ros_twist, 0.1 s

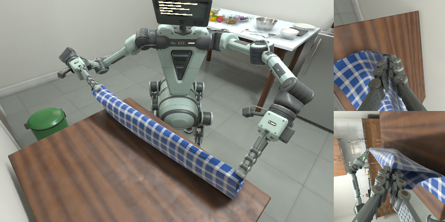R 476 -378 893, 67 68 -29, -38 -2 -93, 2. L 871 120 903, 50 -53 -68, 48 -49 73, 2. Camera 1164 -86 1339, -77 1 -63, -1 100 2

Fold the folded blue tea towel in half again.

right_twist: {linear: {x: -0.006, y: 0.005, z: 0.015}, angular: {x: 0.54, y: 0.37, z: -0.23}}
right_gripper: {position: 0.005}
left_twist: {linear: {x: -0.005, y: 0.009, z: 0.013}, angular: {x: 0.00, y: 0.00, z: 0.00}}
left_gripper: {position: 0.000}
